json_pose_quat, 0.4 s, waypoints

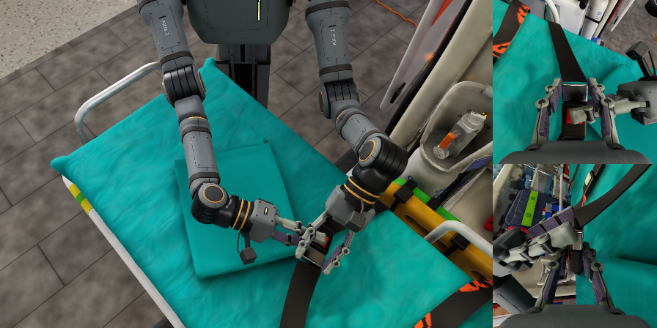R 697 184 1189, 22 94 -27, 22 -32 -92, 24. L 737 183 1217, 59 -45 -67, -42 -88 22, 48. Camera 941 65 1937, -49 -3 -87, -4 100 -1
{"right": {"position": [0.697, 0.184, 1.189], "rotation": [0.584, -0.796, -0.021, -0.156], "gripper": 0.024}, "left": {"position": [0.737, 0.183, 1.217], "rotation": [0.187, 0.899, -0.158, 0.362], "gripper": 0.048}}

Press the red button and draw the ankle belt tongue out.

{"right": {"position": [0.698, 0.183, 1.190], "rotation": [0.585, -0.795, -0.021, -0.158], "gripper": 0.035}, "left": {"position": [0.736, 0.183, 1.217], "rotation": [0.188, 0.900, -0.159, 0.361], "gripper": 0.038}}
